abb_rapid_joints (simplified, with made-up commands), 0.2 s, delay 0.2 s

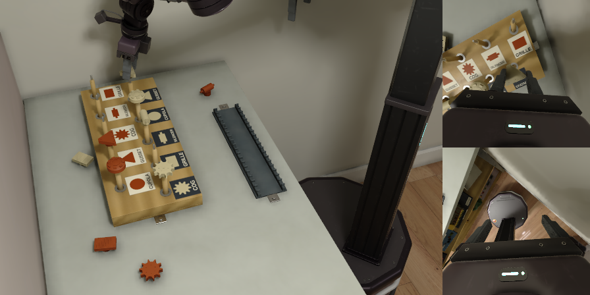R joints -28 11 -21 132 -1 -102 25, 278 -131 988, 0 0 -100, 0 -100 0, 110. L joints 60 41 -77 64 -62 -23 121, 588 307 931, 20 6 -98, 29 -96 0, 41. Torso joints 910. Base. Camera -206 1250 1788, 34 -64 -69, -88 -48 0
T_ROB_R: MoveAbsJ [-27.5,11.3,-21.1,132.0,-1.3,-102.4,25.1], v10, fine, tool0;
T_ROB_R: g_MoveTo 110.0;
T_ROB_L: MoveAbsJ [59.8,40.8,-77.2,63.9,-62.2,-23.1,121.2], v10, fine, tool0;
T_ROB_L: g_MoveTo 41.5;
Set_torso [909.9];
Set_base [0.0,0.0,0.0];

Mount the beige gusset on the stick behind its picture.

T_ROB_R: MoveAbsJ [-27.4,11.2,-21.2,131.9,-1.3,-102.5,25.1], v10, fine, tool0;
T_ROB_L: MoveAbsJ [58.3,39.0,-77.9,60.3,-59.2,-22.6,119.0], v80, fine, tool0;
T_ROB_L: g_MoveTo 31.8;
Set_base [0.1,0.0,0.0];
